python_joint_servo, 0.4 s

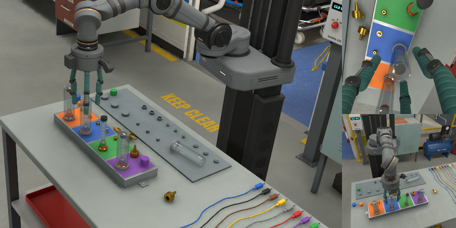R joints -26 23 52 56 -25 86 -1, 680 94 149, 0 0 -100, 35 94 0, 70. Torso joints 773. Base. Camera 1232 1496 990, -46 -74 -50, -87 48 9
arm.servo_j([-0.450, 0.395, 0.900, 0.979, -0.438, 1.498, -0.018])
arm.gripper.move(0.070)
torso.move(0.773)
base.move(0.000, 0.000, 0.000)

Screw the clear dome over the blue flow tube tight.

arm.servo_j([-0.452, 0.400, 0.899, 0.985, -0.427, 1.491, -0.021])
arm.gripper.move(0.044)
